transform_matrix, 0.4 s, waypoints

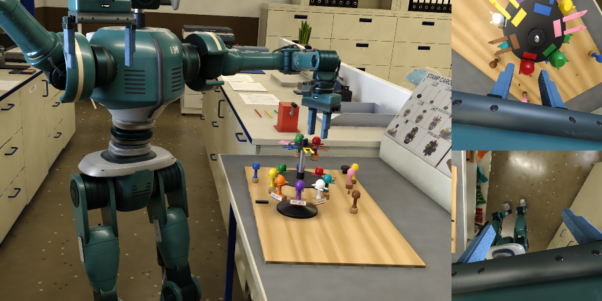R 388 -269 480, 0 0 -100, 0 -100 0, 110. L 372 406 246, 1 0 -100, -100 1 -1, 40. Base. Camera 1334 -678 621, -75 58 -30, 60 80 5
right matrix: 1.000 0.000 0.000 0.388 0.000 -1.000 0.000 -0.269 0.000 0.000 -1.000 0.480; gripper: 0.110
left matrix: -0.006 -1.000 0.011 0.372 -1.000 0.006 -0.004 0.406 0.004 -0.011 -1.000 0.246; gripper: 0.040
base: 0.000 0.000 0.000

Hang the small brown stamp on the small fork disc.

left matrix: -0.007 -1.000 0.000 0.404 -1.000 0.007 -0.003 0.437 0.003 0.000 -1.000 0.253
